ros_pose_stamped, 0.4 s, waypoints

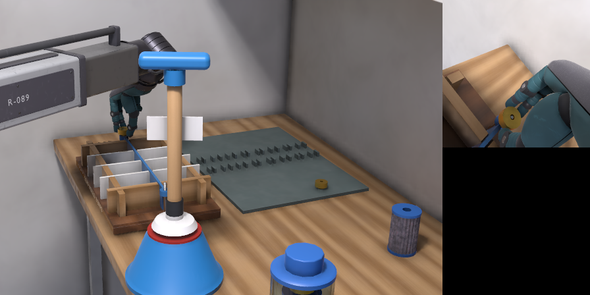R 490 465 89, 0 0 -100, -36 93 0, 23, tips 15 26 122, 24 65 123, 6 63 123, -9 31 79, -18 32 70. Base. Camera 180 -1125 683, 30 88 -37, 95 -32 2
pose: {position: {x: 0.4899, y: 0.4649, z: 0.0888}, orientation: {x: 0.183, y: -0.983, z: 0.001, w: 0.003}}
gripper: {position: 0.0235}
thumb: {thumb_x: 0.0149, thumb_y: 0.0256, thumb_z: 0.1220}
index: {index_x: 0.0241, index_y: 0.0654, index_z: 0.1232}
middle: {middle_x: 0.0060, middle_y: 0.0627, middle_z: 0.1229}
ring: {ring_x: -0.0085, ring_y: 0.0314, ring_z: 0.0786}
little: {little_x: -0.0179, little_y: 0.0321, little_z: 0.0702}
base: {forward: 0.0000, left: 0.0000, turn_left: 0.000}

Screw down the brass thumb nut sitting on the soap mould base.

pose: {position: {x: 0.4892, y: 0.4648, z: 0.0889}, orientation: {x: -0.245, y: -0.970, z: 0.002, w: 0.001}}
gripper: {position: 0.0047}
thumb: {thumb_x: 0.0167, thumb_y: 0.0467, thumb_z: 0.1150}
index: {index_x: 0.0219, index_y: 0.0534, index_z: 0.1201}
middle: {middle_x: 0.0060, middle_y: 0.0533, middle_z: 0.1181}
ring: {ring_x: -0.0085, ring_y: 0.0304, ring_z: 0.0746}
little: {little_x: -0.0165, little_y: 0.0310, little_z: 0.0655}
